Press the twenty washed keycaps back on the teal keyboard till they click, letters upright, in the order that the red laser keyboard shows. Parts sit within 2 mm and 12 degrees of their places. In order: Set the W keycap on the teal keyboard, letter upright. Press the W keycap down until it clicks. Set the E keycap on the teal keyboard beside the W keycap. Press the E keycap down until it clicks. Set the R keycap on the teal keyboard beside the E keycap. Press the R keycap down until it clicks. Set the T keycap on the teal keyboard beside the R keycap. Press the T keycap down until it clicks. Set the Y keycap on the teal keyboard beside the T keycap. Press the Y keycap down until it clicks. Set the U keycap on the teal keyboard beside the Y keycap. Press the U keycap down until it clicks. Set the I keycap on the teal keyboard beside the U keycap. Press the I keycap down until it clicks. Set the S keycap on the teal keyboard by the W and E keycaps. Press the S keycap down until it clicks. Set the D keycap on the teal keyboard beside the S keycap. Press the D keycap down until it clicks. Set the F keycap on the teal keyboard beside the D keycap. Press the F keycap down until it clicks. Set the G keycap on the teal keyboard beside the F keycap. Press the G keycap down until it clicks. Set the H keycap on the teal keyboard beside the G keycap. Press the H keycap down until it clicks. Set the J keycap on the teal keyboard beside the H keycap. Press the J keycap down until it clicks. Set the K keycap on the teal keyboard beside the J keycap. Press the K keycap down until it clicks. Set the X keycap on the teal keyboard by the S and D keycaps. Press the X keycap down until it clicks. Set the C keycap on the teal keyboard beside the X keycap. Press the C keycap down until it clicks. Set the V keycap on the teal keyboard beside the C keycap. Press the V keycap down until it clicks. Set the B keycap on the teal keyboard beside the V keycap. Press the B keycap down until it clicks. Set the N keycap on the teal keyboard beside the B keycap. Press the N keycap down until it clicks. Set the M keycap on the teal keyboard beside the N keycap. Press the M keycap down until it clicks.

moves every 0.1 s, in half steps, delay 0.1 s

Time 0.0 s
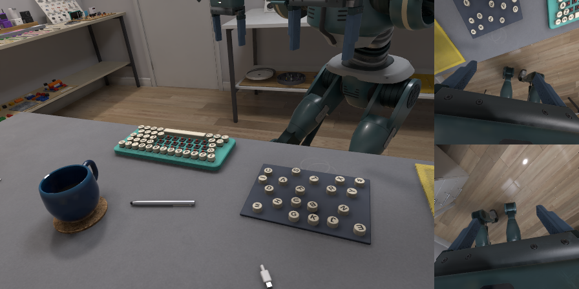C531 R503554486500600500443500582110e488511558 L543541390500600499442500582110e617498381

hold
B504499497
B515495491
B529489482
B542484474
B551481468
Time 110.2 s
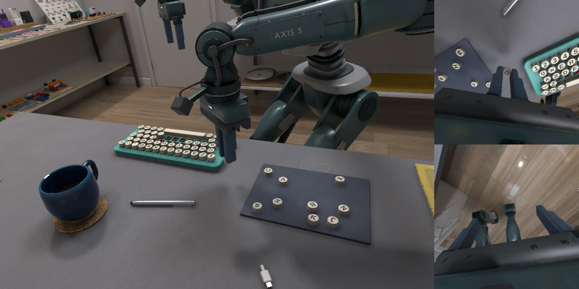C531 R460554496501600500458500591110e457511570 L495583371499600500462500592015e571518364

L452500556499584502500e444494509
L452500556499584502500e446492512
L452500556500586500500
L450502555500586500500
L450502555500584500500
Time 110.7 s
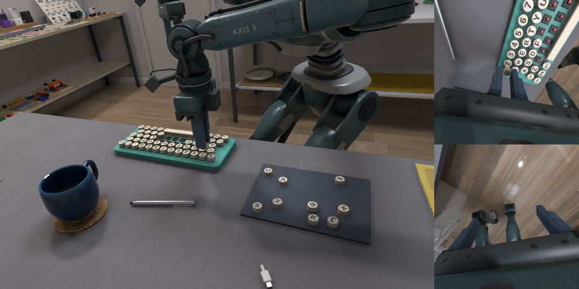C531 R460554496501600500458500591110e457511570 L482583386499600500538500592015e556516367

L455504553500580500500
L459506550500574500500e446500522
L464510541500564500500e455500521
L470510534499552502500e462500519
L479512527500540500500e472506514
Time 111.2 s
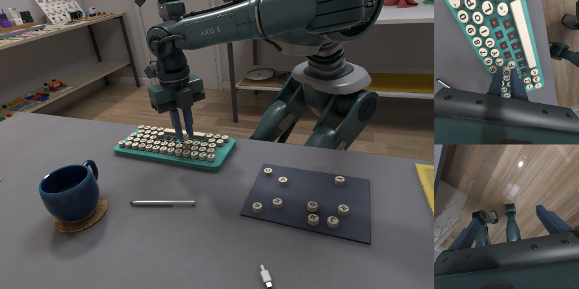C531 R460554496501600500458500591110e457510570 L471584399500600500587500549015e541517373

L484508518500528500500
L491506510500516500500
L494504506499508502500
L497502501500504500500
hold
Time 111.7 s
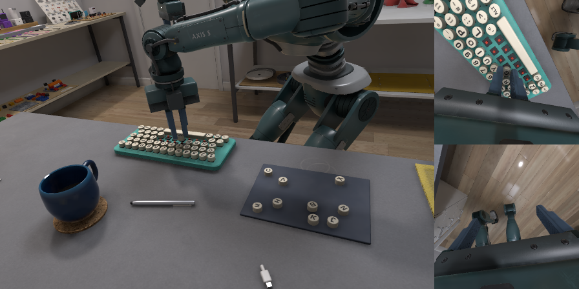C531 R460554496501600500458500591110e457511570 L467586403500600500595500531015e536518375

L500500500
hold
hold
L502508501
L502514501497500501500
L502516501
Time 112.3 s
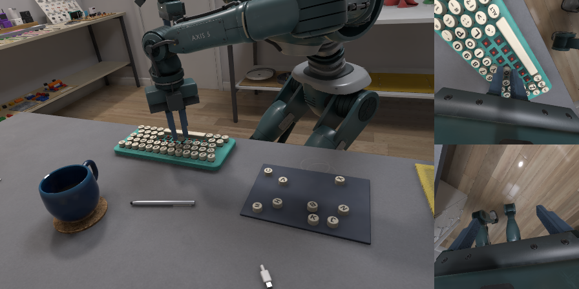C531 R460554496501600500458500591110e457511570 L468587403500600500595500531015e536519375

L500512500
hold
hold
hold
L500500500500500500510
L500500500500500500507
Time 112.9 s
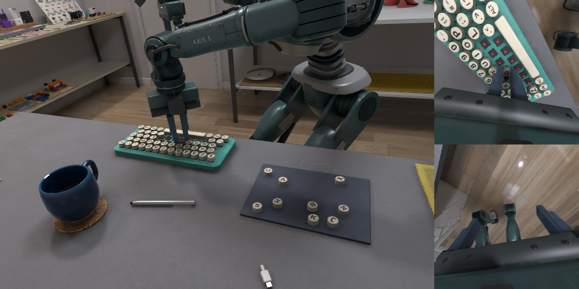C531 R460554496501600500458500591110e457511570 L468589403500600499595501531015e536520375

hold
hold
L500498500
L500496500
L500496500
hold
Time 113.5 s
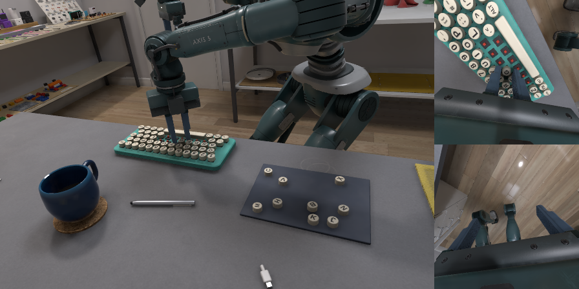C531 R460554496501600500458500591110e457511570 L468589403500600499595501531022e536520375

hold
L500500500500500500478
hold
hold
hold
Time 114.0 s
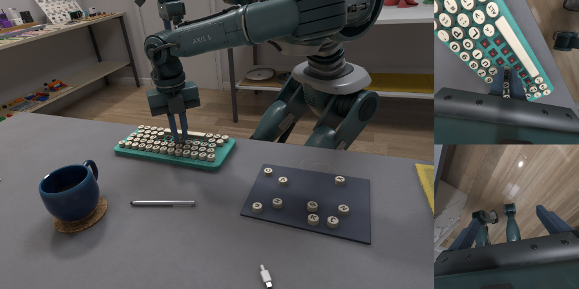C531 R460554496501600500458500591110e457511570 L468589403500600499595501531007e536520375

hold
L501506498
L501514498
L501522498
L501532498
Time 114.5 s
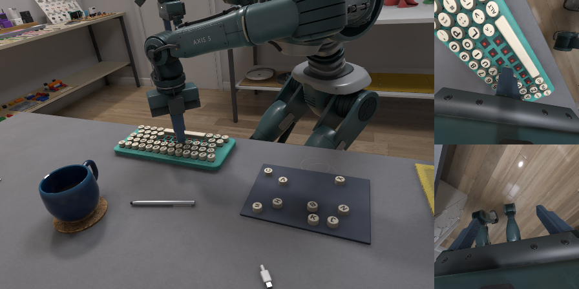C531 R460554496500600500458500591110e457511570 L468589403499600499595501531000e536520375

hold
L503528499
L503512499
L501494498
L500490500
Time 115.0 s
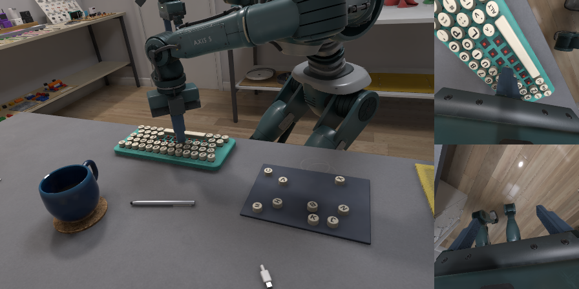C531 R460554496500600500458500591110e457511570 L468590403499600499595501531000e536520375

L500492500
hold
hold
L506494496500496500523
L513488487500490500500
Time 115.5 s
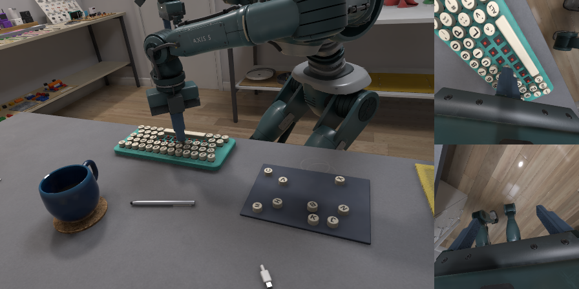C531 R460554496501600500458500591110e457511570 L468588402500600499595501531000e536520375

L524486470500482500500e530488485
L540488456500472500500e547488478
L556490438500460500500e569492470
L569490424502452501500e585500467
L580492410502444501500e597502468
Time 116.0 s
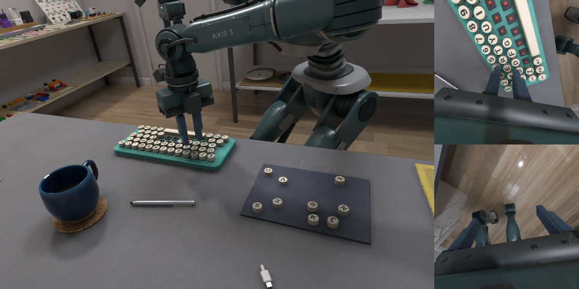C531 R460554496501600500458500591110e457511570 L478585391499600499584501554023e546518370

L586496404501440498500
L589500403501438498500
L589504403500438500500
L582510409500442500500
L575512417501448498500
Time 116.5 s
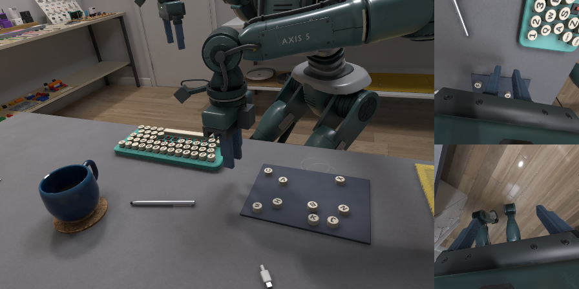C531 R460554496501600500458500591110e457511570 L501585366499600500543501590023e573521364

L564516426499456497500
L553518440498462499500
L540516454500472500500
L528514467500480500500
L517510480500488500500
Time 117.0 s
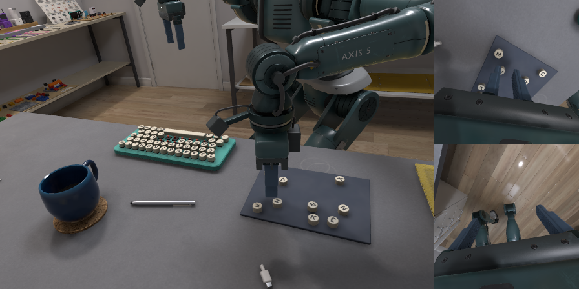C531 R460554496501600500458500591110e457511570 L515589349500600500509500600023e588525364

L509508490500494500500
hold
hold
hold
L501508498499500497500
L501516498
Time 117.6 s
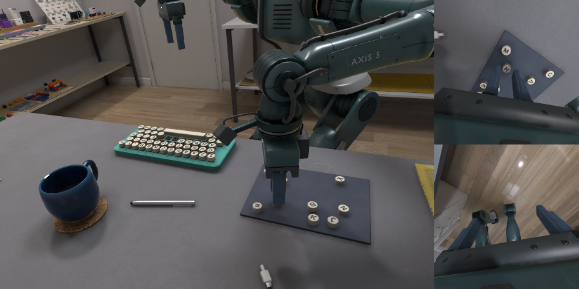C531 R460554496501600500458500591110e457511570 L517590347500600500505500600023e590526364

L501518498e496496501
L500516500e500496500
Le500498500
hold
hold
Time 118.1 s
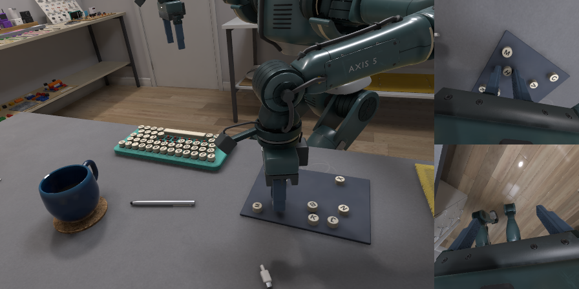C531 R460554496501600500458500591110e457510570 L517594347501600499505501600023e589525364

hold
L500500500500500500477
hold
hold
hold
hold
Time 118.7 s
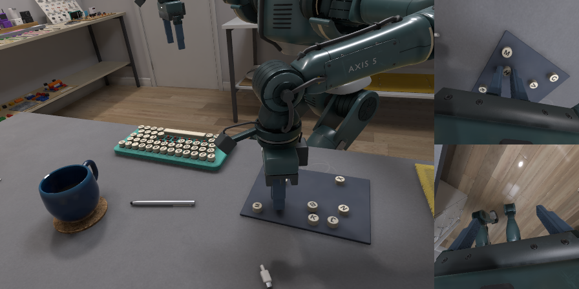C531 R460554496501600500458500591110e457510570 L517594347501600499505501600015e589525364

hold
L500486500
L499470502
L491462510500506500500
L481464521500514500500
L462468540500526500500
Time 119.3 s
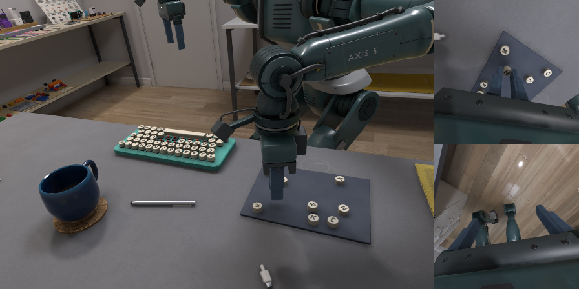C531 R460554496501600500458500591110e457510570 L516588349501600499508501600015e589525364

L446474556500536500500
L430484572500548500500e438478497
L422490584500554500500
L413494592500558500500
L410500595502562501500
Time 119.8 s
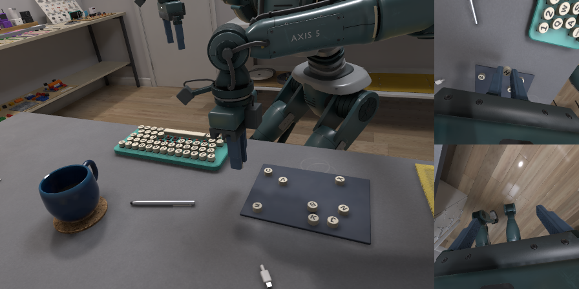C531 R460554496501600500458500591110e457511570 L499583366501600499546501589015e576520364

L410502597502564501500e398486517
L411502593502562501500e397484525
L415504588500558500500
L420508583500554500500
L432510573501546503500
